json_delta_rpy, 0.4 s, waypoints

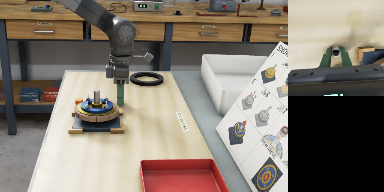R 598 136 27, 0 0 -100, 2 -100 0, 24. Base. Camera 581 -1016 500, 7 93 -37, 100 -7 4

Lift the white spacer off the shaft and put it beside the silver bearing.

{"arm": {"position": {"x": -0.1, "y": 0.4, "z": 0.2}, "grip": 0.37}, "base": {"forward": 0.0, "left": 0.2, "turn_left": 0.0}}
